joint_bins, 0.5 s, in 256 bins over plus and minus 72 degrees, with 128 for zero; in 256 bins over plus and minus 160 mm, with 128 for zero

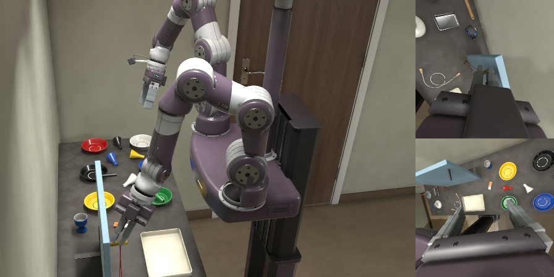R joints 64 7 11 126 33 50 90, 257 -381 468, 31 31 -90, 7 -95 -30, 94. L joints -13 -1 54 115 52 -22 24, 394 177 346, 47 19 -86, 82 -46 34, 12. Torso joints 928. Camera 446 1210 1281, -22 -83 -51, -97 22 6

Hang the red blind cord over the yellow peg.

128 128 128 128 128 128 128 255 122 120 116 146 140 128 121 57 128
